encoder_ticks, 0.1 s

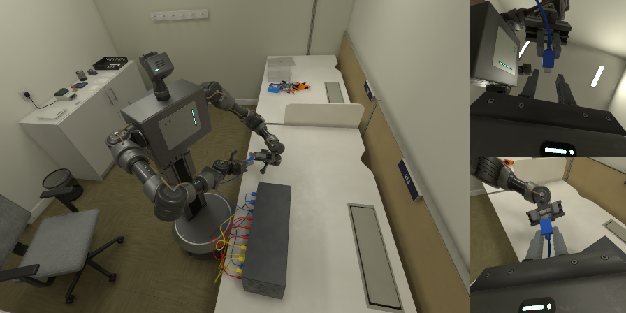R joints 88 10 -118 115 2 -23 -115, 406 160 289, 10 89 -44, 95 5 32, 20. L joints 18 38 -34 83 -54 87 -6, 401 215 297, -12 -70 70, 92 18 34, 35. Torso joints 809. Base. Camera 924 -430 1127, -51 49 -71, 75 66 -9
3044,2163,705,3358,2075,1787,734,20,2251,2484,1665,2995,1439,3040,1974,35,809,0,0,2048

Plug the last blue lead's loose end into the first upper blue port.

3018,2120,689,3391,2035,1548,827,0,2242,2510,1700,3030,1445,2993,1964,35,808,0,0,2048
